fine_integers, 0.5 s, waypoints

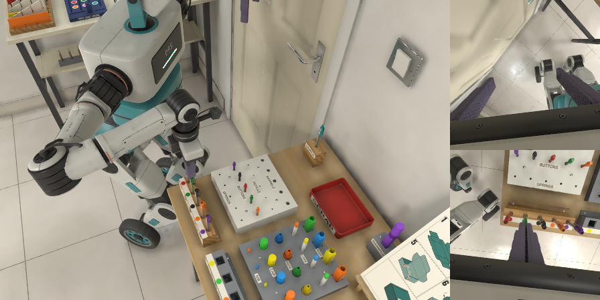R 330 -298 127, -1 0 -100, 66 -75 0, 1. L 316 306 285, 0 0 -100, 0 -100 0, 128. Base. Camera 618 -839 988, -20 59 -78, 95 33 0
32957,-29834,12662,29395,11016,-105,137,31609,30648,28475,31413,5,5,12800,0,0,0

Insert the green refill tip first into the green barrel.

32960,-29834,11242,29407,11016,-27,1937,31611,30649,28461,31415,8,3,12800,0,5,1
